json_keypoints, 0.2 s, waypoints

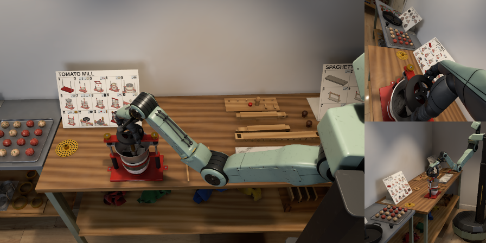R 371 664 1059, 3 -1 -100, 73 68 2, 103, tips 20 -5 149, 31 117 150, 8 119 150, -14 52 67. Base. Camera -423 374 1948, 70 7 -72, 8 -100 -2
{"arm": {"points": [367.0, 665.4, 1178.9, 325.6, 622.1, 1058.0, 415.6, 706.3, 1059.9], "thumb": [20.0, -4.6, 148.7], "index": [31.0, 116.8, 149.9], "middle": [8.2, 118.6, 149.8], "ring": [-14.2, 51.6, 67.2]}, "base": [0.0, 0.0, 0.000]}

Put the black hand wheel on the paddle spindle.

{"arm": {"points": [367.2, 665.0, 1172.8, 331.3, 627.0, 1051.9, 410.4, 701.1, 1053.8], "thumb": [21.0, 11.9, 150.7], "index": [30.0, 106.4, 151.3], "middle": [8.9, 112.3, 150.5], "ring": [-14.2, 51.7, 67.2]}}
